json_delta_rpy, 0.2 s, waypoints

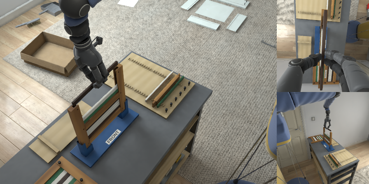R 790 156 385, -7 -5 -100, -99 13 6, 3, tips 0 -13 176, 15 12 178, -15 13 177. Base. Camera 262 712 1189, 33 -55 -76, -87 -49 -2

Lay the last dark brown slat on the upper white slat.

{"arm": {"position": {"x": -0.1, "y": -0.7, "z": -7.1}, "rotation": {"roll": 0.6, "pitch": -0.5, "yaw": -0.2}, "grip": 0.00, "thumb": {"thumb_x": 0.0, "thumb_y": 22.0, "thumb_z": -11.0}, "index": {"index_x": 0.0, "index_y": -18.4, "index_z": -7.8}, "middle": {"middle_x": 0.0, "middle_y": -16.9, "middle_z": -8.0}}, "base": {"forward": 0.0, "left": -0.1, "turn_left": 0.0}}
